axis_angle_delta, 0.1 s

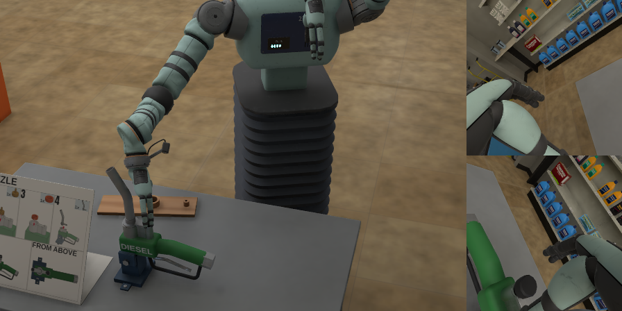R 588 -459 224, 0 0 -100, 100 5 0, 81, tips 13 -11 103, 20 89 104, 5 89 106. L 444 -24 583, 0 0 -100, -100 0 0, 81, tips 13 10 103, 18 -89 104, 3 -90 105. Base. Camera 1943 -380 1262, -83 9 -55, 11 99 -1

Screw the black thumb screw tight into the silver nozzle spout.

right position: -0.1 0.0 -0.8; rotation: 0.03 0.03 1.00 2.0; gripper: 6.8; thumb: 0.0 1.1 0.1; index: 0.0 -1.2 0.1; middle: 0.0 -1.1 -0.1
left position: 0.0 0.0 0.0
base: 0.0 0.0 0.0
